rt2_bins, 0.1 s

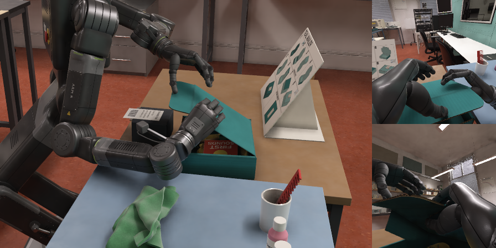R 275 -398 938, 58 78 -21, 53 -17 83, 22, tips 15 26 125, 21 63 126, 4 64 125, -12 65 121, -28 67 109. L 257 -337 992, -3 -67 -75, -89 36 -29, 80, tips 15 1 124, 21 -94 126, 4 -94 125, -13 -95 122, -27 -94 107. Base. Camera -210 -1507 1468, 33 84 -43, 94 -35 3

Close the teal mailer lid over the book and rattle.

0 128 128 128 128 128 128 214 128 128 128 128 127 128 128 127 128 128 128 128 128 128 128 128 128 128 128 128 128 38 128 128 128 128 128 128 128 128 128 128 128 128 128 128 128 128 128 128
